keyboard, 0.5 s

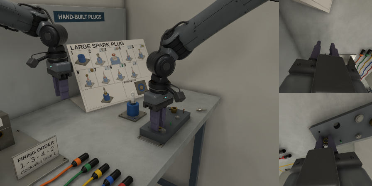R 64 344 600, 0 100 0, 70 0 72, 19. L -281 274 697, 0 100 0, 69 0 -73, 33. Base. Camera 387, 0 36 93, 100 -1 0

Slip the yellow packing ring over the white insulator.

R> a5 r15 w8 q1 x4
